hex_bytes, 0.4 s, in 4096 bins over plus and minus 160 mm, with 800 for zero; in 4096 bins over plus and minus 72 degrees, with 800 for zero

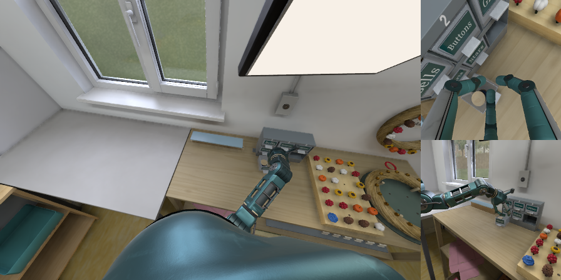R 353 673 393, 40 84 36, -3 40 -91, 22, tips 0 -20 152, 17 10 153, -16 10 153. Base. Camera 772, 0 78 62, 100 0 0

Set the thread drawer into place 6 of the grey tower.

7F683686A88564FA40D98800800800800800800800800800800800800
